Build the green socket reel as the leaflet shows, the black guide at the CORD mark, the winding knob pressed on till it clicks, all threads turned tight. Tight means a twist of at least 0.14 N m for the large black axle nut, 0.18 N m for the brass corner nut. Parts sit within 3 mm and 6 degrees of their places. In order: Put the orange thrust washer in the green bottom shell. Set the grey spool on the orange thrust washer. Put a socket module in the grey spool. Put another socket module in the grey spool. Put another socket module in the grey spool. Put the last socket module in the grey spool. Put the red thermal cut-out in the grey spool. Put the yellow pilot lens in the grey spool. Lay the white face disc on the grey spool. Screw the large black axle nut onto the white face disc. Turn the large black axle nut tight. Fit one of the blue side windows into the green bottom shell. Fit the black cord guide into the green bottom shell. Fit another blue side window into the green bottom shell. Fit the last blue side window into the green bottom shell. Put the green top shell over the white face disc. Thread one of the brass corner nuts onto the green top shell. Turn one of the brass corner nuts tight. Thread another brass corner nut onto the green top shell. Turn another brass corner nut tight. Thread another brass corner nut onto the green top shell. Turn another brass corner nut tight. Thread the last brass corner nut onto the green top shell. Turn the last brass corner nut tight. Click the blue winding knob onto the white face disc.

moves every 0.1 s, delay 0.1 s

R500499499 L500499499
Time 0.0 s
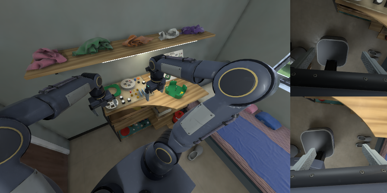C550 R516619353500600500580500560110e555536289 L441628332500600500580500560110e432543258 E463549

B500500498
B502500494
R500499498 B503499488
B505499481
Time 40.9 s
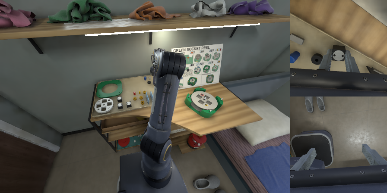C547 R605620161500600500520500402110e531537152 L523624403500600499562499422029e522545327 E578547

L514469480
L523473469
L529482461500500500500
L534486458
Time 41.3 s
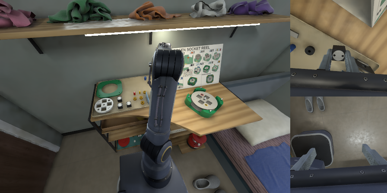C547 R605620161500600500520500402110e531537152 L532614391500600500563500422029e515538317 E578547

L537487459
L541487466
L546487472
L549489478
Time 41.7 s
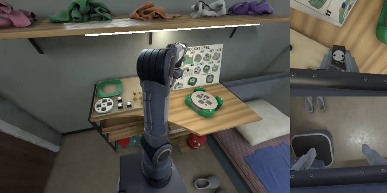C547 R605620161500600500520500402110e531537153 L549608377500600500563500422029e508536312 E578547

L553490481
L553493483
L554496483
L553498483
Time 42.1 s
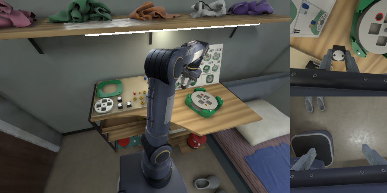C547 R605620161500600500520500402110e531537153 L571605369499600500563500422029e517537314 E578547

L553499483
L554499483
L551500483e537508499
L547499484
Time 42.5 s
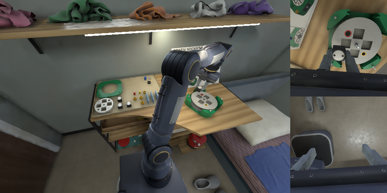C547 R605620161500600500520500402110e531537152 L593605362499600499563500422029e531540316 E578547

L540500487
L524505493
L508511497
L499508499
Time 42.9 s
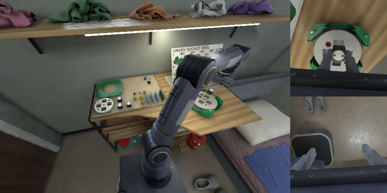C547 R605620161500600500520500402110e531537152 L604608359500600500562500422029e540543315 E578547

hold
L499499500
hold
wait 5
L498507500501501500500
